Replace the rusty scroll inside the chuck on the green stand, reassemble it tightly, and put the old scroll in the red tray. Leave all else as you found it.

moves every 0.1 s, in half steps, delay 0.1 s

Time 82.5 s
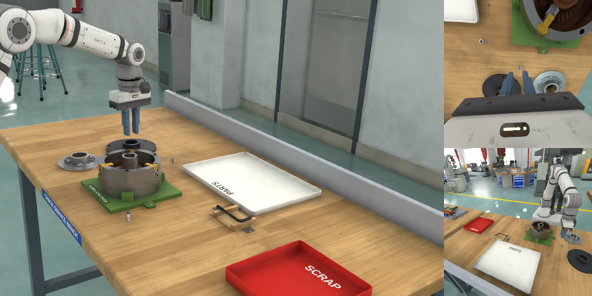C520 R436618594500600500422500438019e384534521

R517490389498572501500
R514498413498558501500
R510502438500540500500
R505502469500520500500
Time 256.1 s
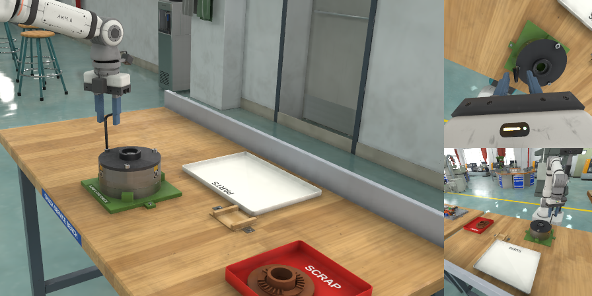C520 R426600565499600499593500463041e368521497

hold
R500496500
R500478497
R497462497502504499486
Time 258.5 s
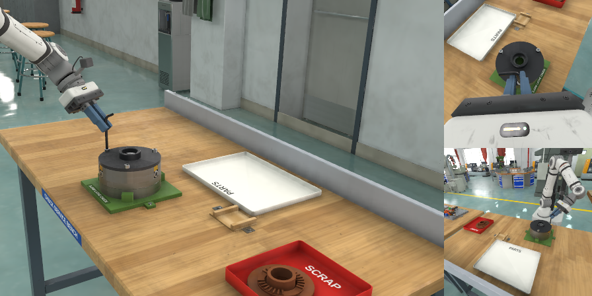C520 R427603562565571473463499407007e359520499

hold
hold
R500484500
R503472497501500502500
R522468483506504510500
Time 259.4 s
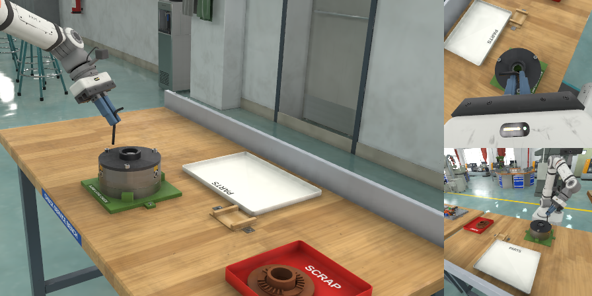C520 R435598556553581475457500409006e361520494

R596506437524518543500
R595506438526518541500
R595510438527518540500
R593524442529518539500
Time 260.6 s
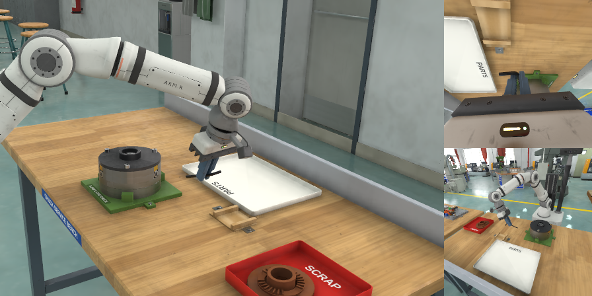C520 R492620523470589533426499433006e420546488

R572560461534516526500
R549558473523512517500
R524556487512506508500
R506540498
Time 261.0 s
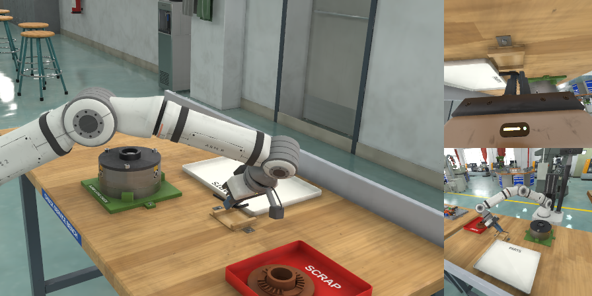C520 R507633515459572556419499442006e440570479

R500526500
R500512500
hold
hold
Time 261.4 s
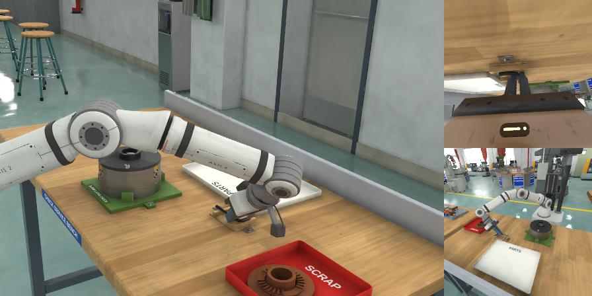C520 R507639515459571557418499442006e441574478

R500502500
R500502500500500500514
hold
hold
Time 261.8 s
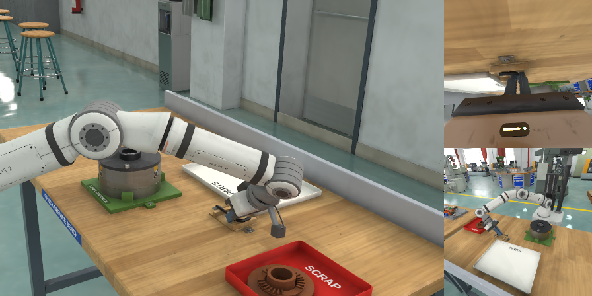C520 R508639514459570558418499442006e442575478

hold
hold
hold
R502496499
R506480489
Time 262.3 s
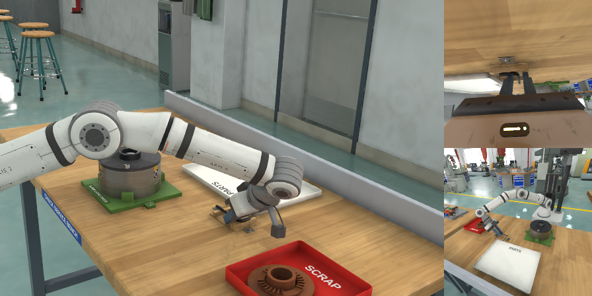C520 R508640515459571558418499442020e442575478

R507458478500500500540
R485432476
R456410480
R436396484
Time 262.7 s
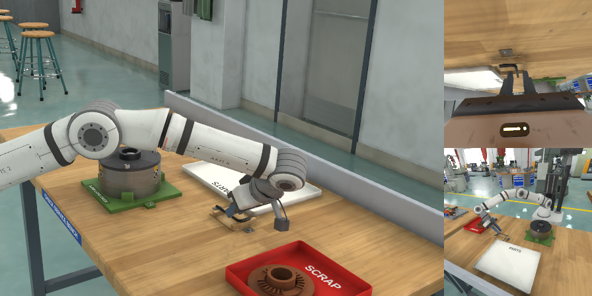C520 R508632511459571558418499442020e440572477

R429396485
R430400487500500500500
R434406489
R448426489
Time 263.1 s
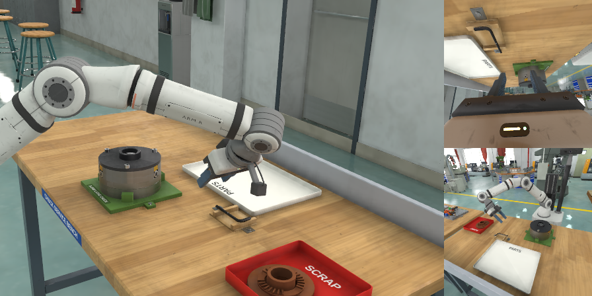C520 R494611508459571558418500443057e426551475

R462450493
R482474497
R494490500
hold
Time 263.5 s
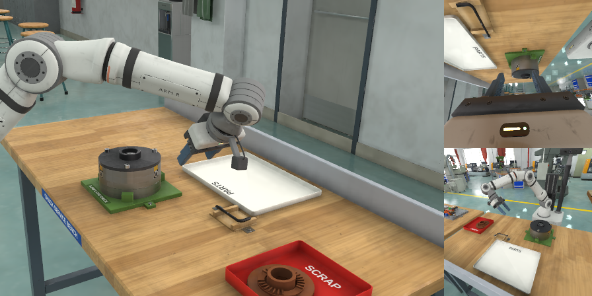C520 R485599506459571558418500443060e417543475

hold
hold
hold
hold
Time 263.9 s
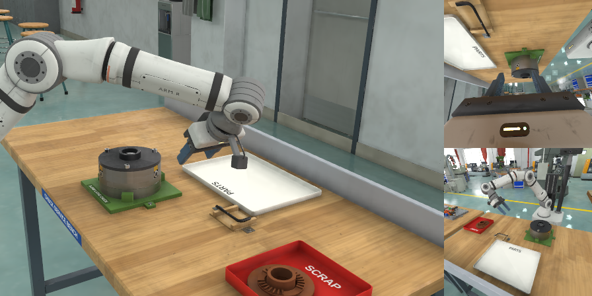C520 R485599506459571558418500442060e418543475

hold
hold
hold
hold
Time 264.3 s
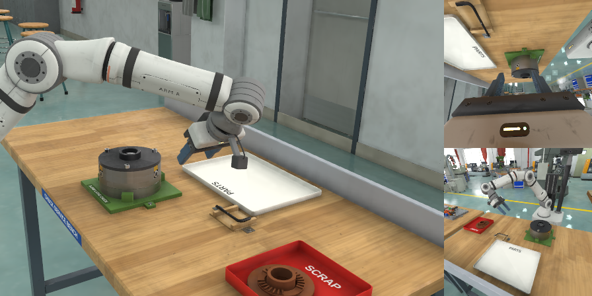C520 R486599506459571558418500442060e418543475

done
